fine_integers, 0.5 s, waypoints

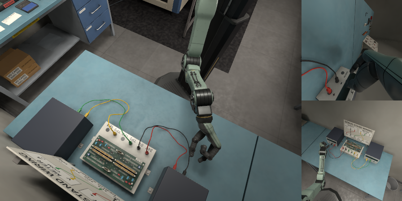R 481 567 116, 77 35 -53, -49 86 -14, 12, tips 20 34 148, 21 78 150, 8 52 89, -13 48 80. Base. Camera 717 510 816, -26 -36 -90, -86 51 4
48140,56719,11591,-6255,20411,1478,1171,1981,3447,14841,2083,7831,15019,837,5226,8901,-1348,4844,7961,0,0,0

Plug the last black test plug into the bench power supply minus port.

42508,53519,19098,-6280,20467,1456,4035,1962,1411,14845,1984,9842,15024,834,5286,8919,-1351,4859,7895,17,-1,1
